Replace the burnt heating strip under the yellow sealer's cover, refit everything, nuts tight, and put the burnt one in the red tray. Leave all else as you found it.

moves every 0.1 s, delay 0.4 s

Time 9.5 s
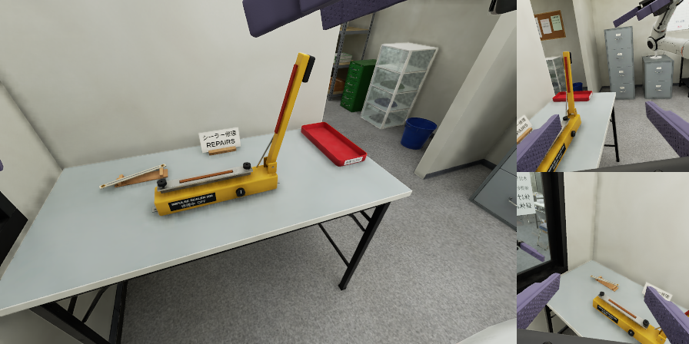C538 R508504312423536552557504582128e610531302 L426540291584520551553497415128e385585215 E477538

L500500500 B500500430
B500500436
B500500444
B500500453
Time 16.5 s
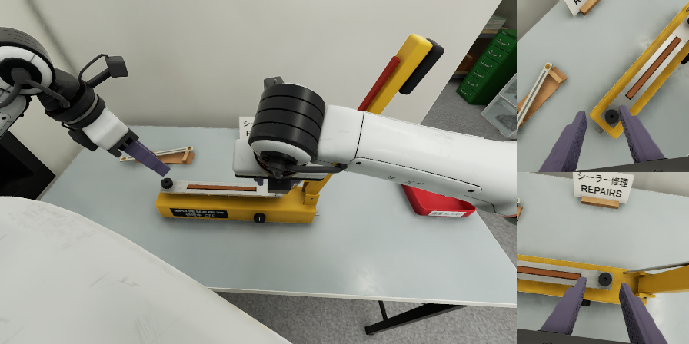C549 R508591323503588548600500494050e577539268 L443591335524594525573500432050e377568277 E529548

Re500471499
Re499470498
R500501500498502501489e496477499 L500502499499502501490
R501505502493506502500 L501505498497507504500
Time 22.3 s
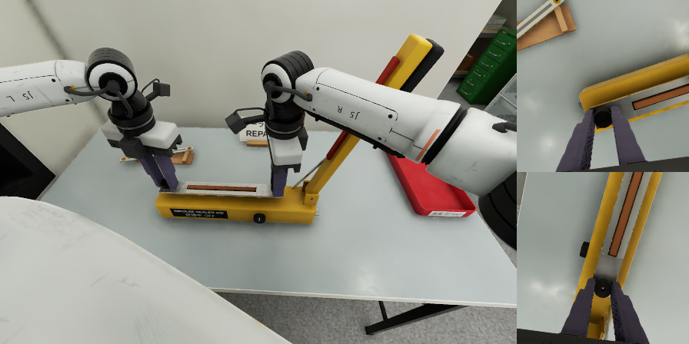C549 R510605328500600500480500598024e560536272 L444605332500600501599500488025e378536295 E529548

R499500497499444499500 L500499497499445499500
R499500497499445499500 L500499498500446500500
R499500497499445499500 L501499498500446500500
R500500496499448499510 L501499498500449499510
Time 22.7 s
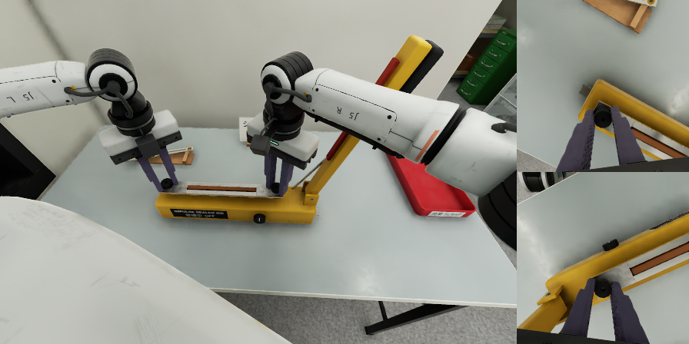C549 R510606329500600501414500551024e560536272 L444606332500600501576500565025e378537295 E529548

R500500496499468499500 L501499498500468499509
R500500497499489499500 L501499498500489500500
hold
L500500500500500500500
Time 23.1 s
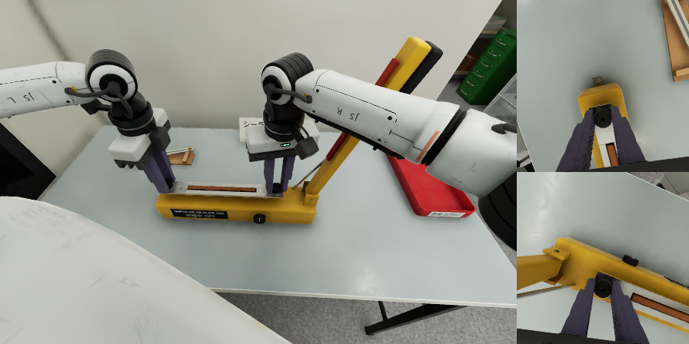C549 R510606329499600501404500471024e560536272 L444606332500600500504500600025e378537295 E529548

hold
hold
hold
R500500500500522500500 L500500500500523500500
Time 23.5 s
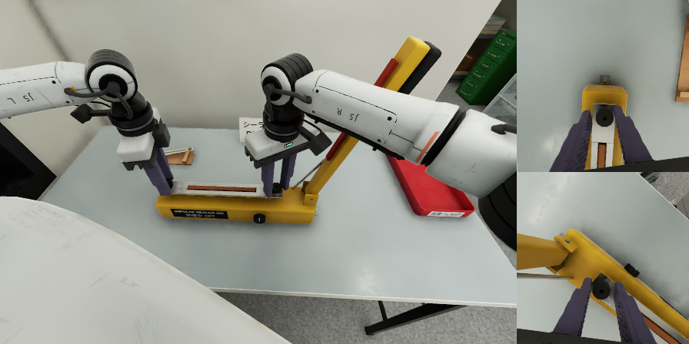C549 R509606328500600500412500453034e560536273 L444606332500600500485499599034e378537295 E529548

R500500500500545500500 L500500500500546500500
R500500500500553500500 L500500500500553500500
R500500500501554500500 L500500500500554500500
R500500500501554500500 L500500500500554500500
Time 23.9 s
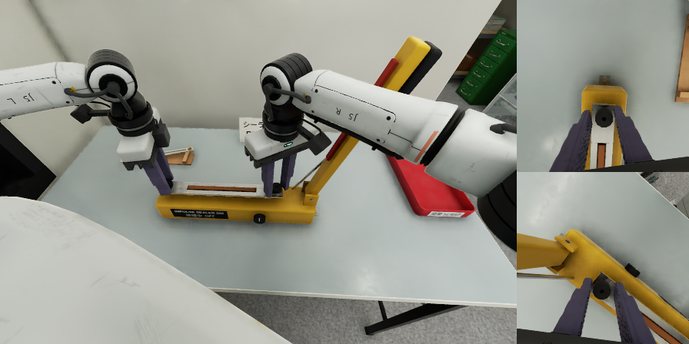C549 R510606328500600500412500453034e560536272 L444606332500600500485500599034e378537295 E529548

R500500500500554500500 L500500500500554500500
R500500500500554501500 L500500500500554500500
R500500500501554501500 L500500501500554500500
R500500500501554500500 L500500501500554500500
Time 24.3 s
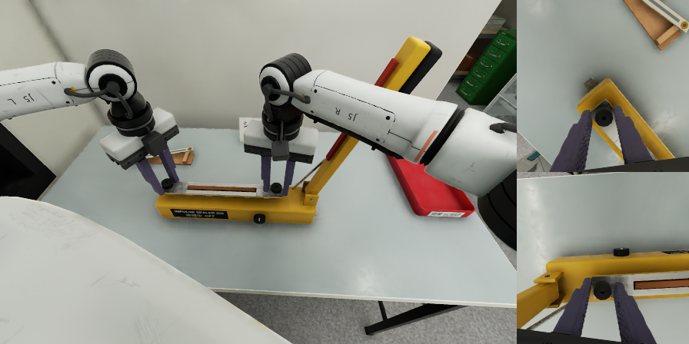C549 R510606328500600500406500535034e560536272 L444606332500600500564500577034e378538295 E529548

R500500500500553500500 L500500500500554500500
R500500500500553501500 L500500500500554500500
R500500500500554501500 L501500500500554500500
R500500500500554500500 L501500500500554500500
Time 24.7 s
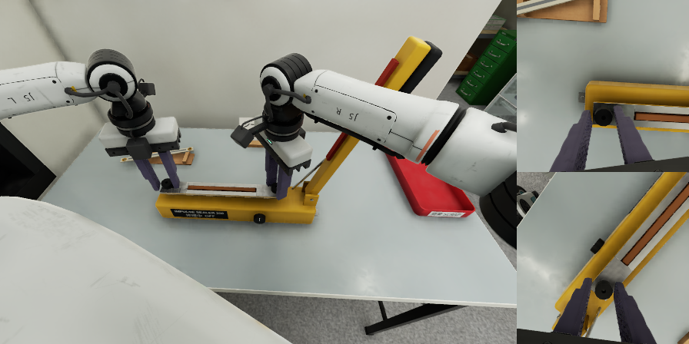C549 R510606328500600501461500592034e560535272 L444606332500600500600500506034e378537295 E529548

R500500500501554500500 L500500500500554500500
R500500500501554500500 L500500500500554499500
R500500500500554500500 L500500500500554499500
R499500500500554500500 L500500500500554500500
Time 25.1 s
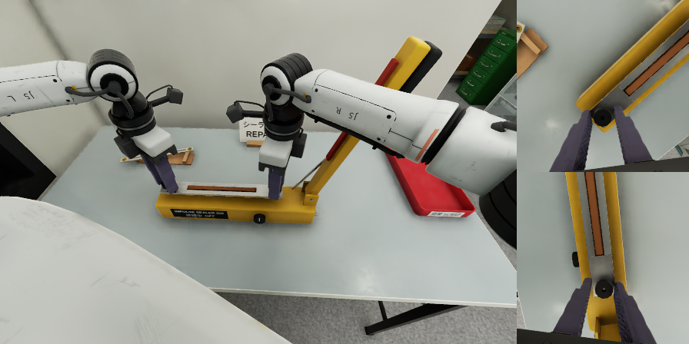C549 R510606328500600500540500592034e560535272 L444606332500600500572500431034e379536295 E529548

R500500500501553500500 L499500500500554501500e500495500
R501500500501553500500 L500500500500554500500e499500500
R500500500501554501500 L500500500500554500500
R500500500500554501500 L500500500500554500500e500499500
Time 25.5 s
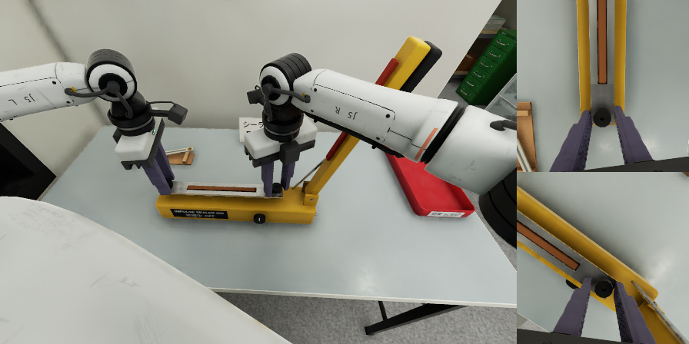C549 R510606328500600500590500543034e560535273 L444606332501600500509500400034e378538295 E529548

R500500500500554500500 L500500500500554500500e500500500
R500500500500554500500 L500500500500554500500e500500500
R500500500500554500500 L500500500500554500500e500498500
R500500500500554500500 L500500500500554500500e500499500
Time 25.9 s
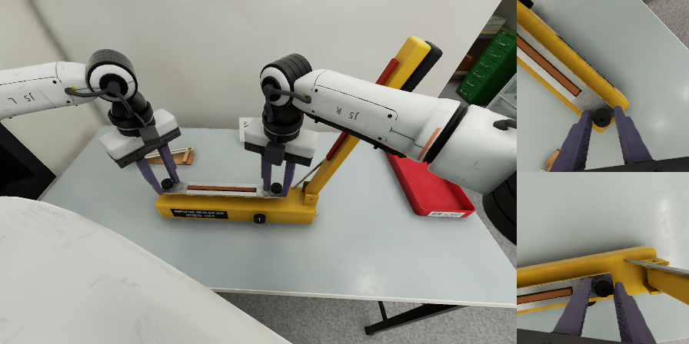C549 R510606328500600500589500454034e560534272 L444606332500600500426500432034e378537295 E529548

R500500500500553500500e500502500 L500500500500554500500e500499500
R500500500501553500500 L500500500500554500500e500499500
R500500500501550500500 L500500500501551500500e500501500
R500500500500532500500 L500500500500532500500
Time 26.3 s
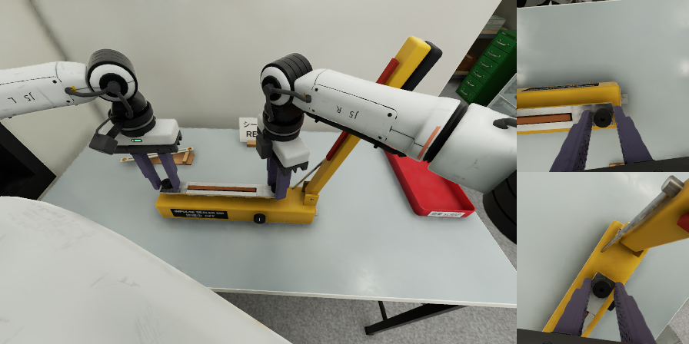C549 R510606328500600500528500404034e560534272 L444606332500600500400500508034e378537295 E529548

R500500500 L499500500500511500500
hold
R500500500500500500466 L500500500500499500466
hold
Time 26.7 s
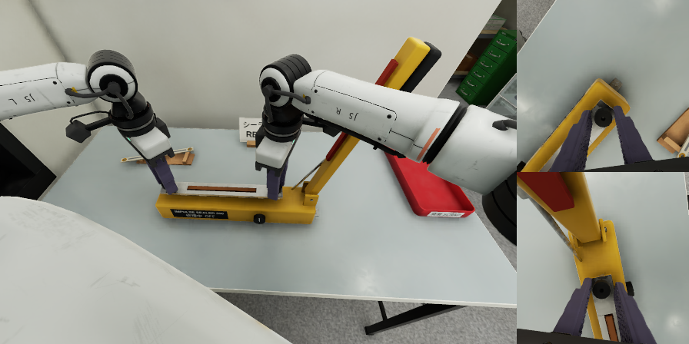C549 R510606328500600501460501408034e560534272 L444606332500600500429500570034e378538295 E529548

hold
hold
hold
hold
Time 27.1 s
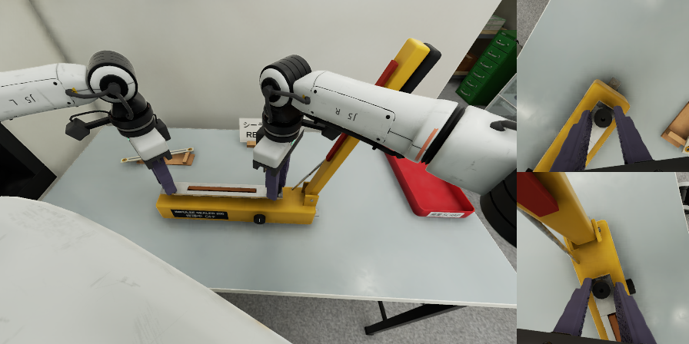C549 R510607328500600500451500413034e560535272 L444606332500600500436500577034e378538295 E529548

R499500499500496500500 L500500500500497500500
R499500499499477500500 L500500500500478500500
R499500499499456500500 L500500500500457500500
R499500499499447500500 L500500500500447500500
R499500498499445500500 L500500500500446500500
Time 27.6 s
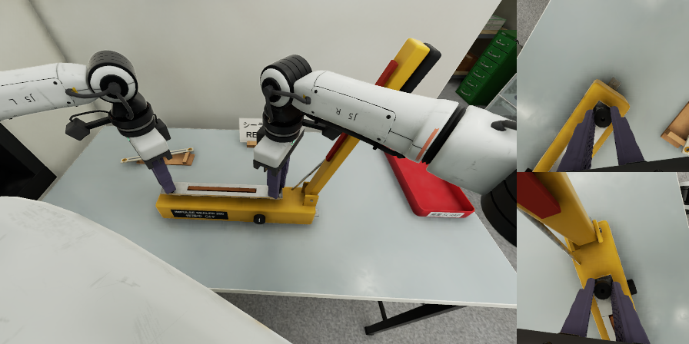C549 R510607328500600500451501413025e560535272 L444606332500600500435500576024e378537295 E529548

R499500498499445500500 L500500500500446500500
R499500498499445499500 L500500500500445500500
R499500498499445499500 L500500500500445500500
R499500498499445499500 L499500500500446500500
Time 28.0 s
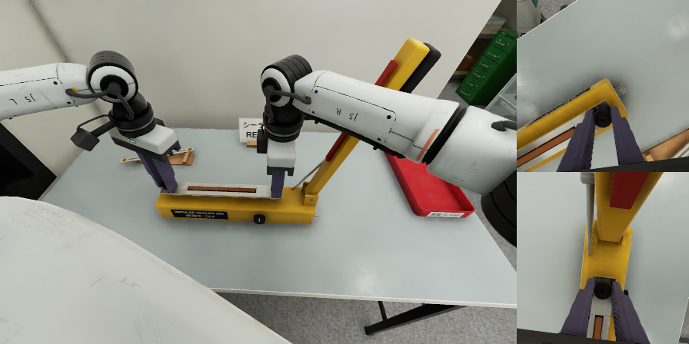C549 R510606329500600501503501400025e560535272 L444606332500600500405500533024e378537295 E529548

R499500497499445499500 L499500500500446500500
R499500497499445499500 L499500500500446500500e500504500
R500500497499445498500 L499500500500446500500e500503500
R500500497499445498500 L499500499500445500500e498502500
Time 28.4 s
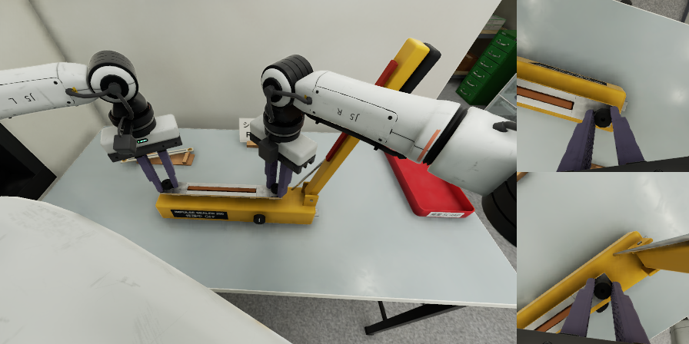C549 R510606329500600501575501434025e560535272 L444606332500600500412500453024e378536295 E529548

R500500497499445498500 L498500499500445500500
R500500497499446498500 L498500499500446500500
R500500497499446498500 L498500499499446500500
R501500497499445498500 L498500498499446500500
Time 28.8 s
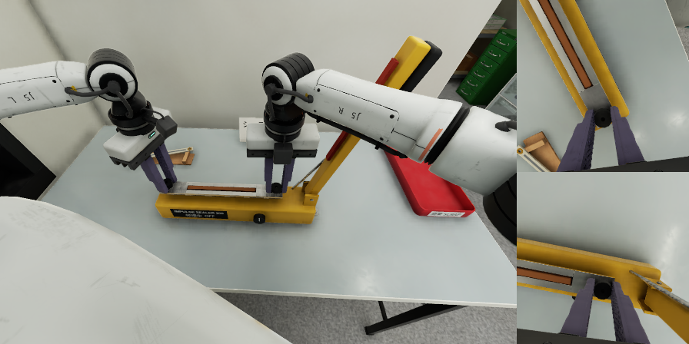C549 R509606329499600501599501511025e560535272 L444606332500600500474500403024e378537295 E529548

R501500498500445498500 L499500498499445500500
R501499498500445498500 L499500498499445500500
R501500498500445498500 L499500498499446500500
R501500498500445499500 L499500498499446500500
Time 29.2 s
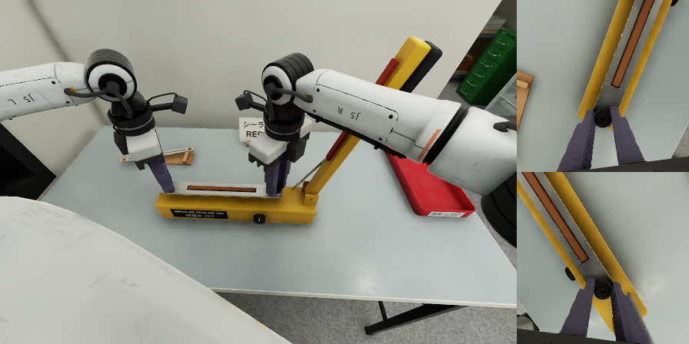C549 R509606329499600501568500573025e560535272 L444606332501600501545500410024e378538295 E529548

R501500498500445499500 L499500498499446500500
R501499499500446499500 L499500498499446499500
R501500499500446499500 L500500498499446499500e499503500
R500500499500445499500 L500500498499446500500
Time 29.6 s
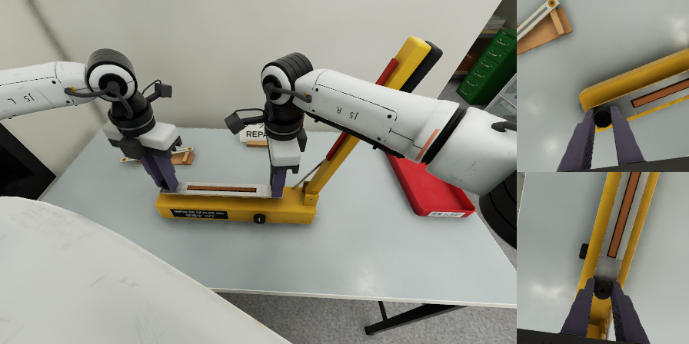C549 R509606328499600500482500598025e560535272 L444606332500600501598500482024e378538295 E529548

R500500499500445499500 L500500498499445500500
R500500499500446499500 L500500498499445500500
R500499499500446499500 L500500498499446500500
R500499499500449499510 L501500498499450500511
